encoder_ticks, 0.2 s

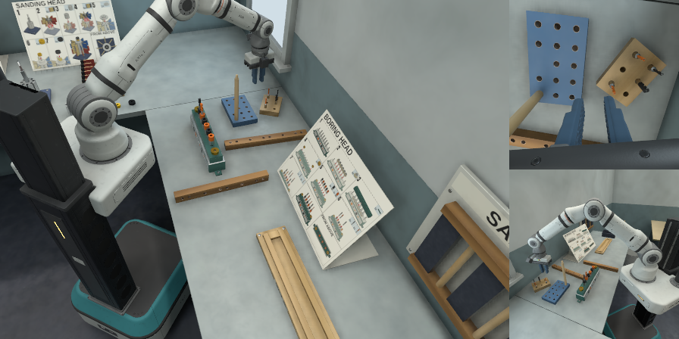R joints 27 48 76 0 57 99, 640 -296 164, -1 0 -100, 81 -58 -1, 22. Torso joints 552. Base. Camera -569 -759 1019, 64 24 -73, 39 -92 4
2356,2596,2908,2047,2692,3169,22,552,0,0,2048

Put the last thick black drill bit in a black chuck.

2377,2694,2758,2053,2741,3122,22,552,0,0,2048
